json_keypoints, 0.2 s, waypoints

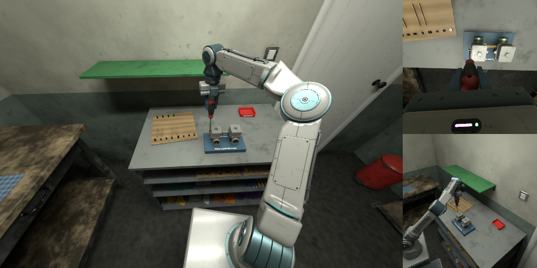R 563 187 290, -5 -2 -100, 30 -95 0, 31. Camera 3 161 672, 69 9 -72, 13 -99 0
{"arm": {"points": [569.6, 189.4, 409.4, 555.6, 211.8, 289.6, 571.2, 162.9, 289.6]}}

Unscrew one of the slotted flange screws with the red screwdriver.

{"arm": {"points": [568.1, 192.1, 410.3, 549.7, 204.8, 290.4, 576.0, 171.3, 290.4]}}
